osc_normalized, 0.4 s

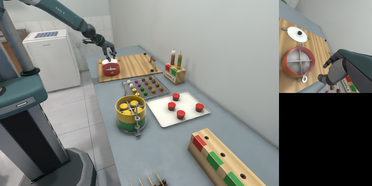R -38 632 1003, 12 11 -99, -31 95 7, 14, tips 15 27 124, 16 68 125, 7 43 74. Base. Camera 828 225 1382, -66 48 -58, 60 80 -2

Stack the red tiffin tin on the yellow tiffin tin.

[0.003, 0.005, -0.002, 0.000, 0.000, 0.000, 0.71, 0.000, 0.000, 0.000, 0.000, 0.000, 0.000, 0.000, 0.000, 0.000, -0.198, -0.003, 0.055]
